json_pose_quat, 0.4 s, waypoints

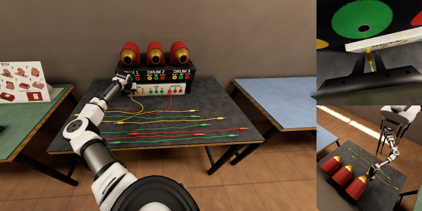R 953 157 853, 49 -1 -87, -1 -100 1, 27. Base. Head -4 44. Camera 252 -5 1382, 72 -5 -69, -6 -100 0
{"arm": {"position": [0.953, 0.157, 0.853], "rotation": [0.003, 0.967, -0.002, 0.254], "gripper": 0.027}, "base": [0.000, 0.000, 0.000], "head": [-0.063, 0.765]}

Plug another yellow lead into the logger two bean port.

{"arm": {"position": [0.884, 0.109, 0.895], "rotation": [0.039, 0.957, -0.138, 0.251]}}
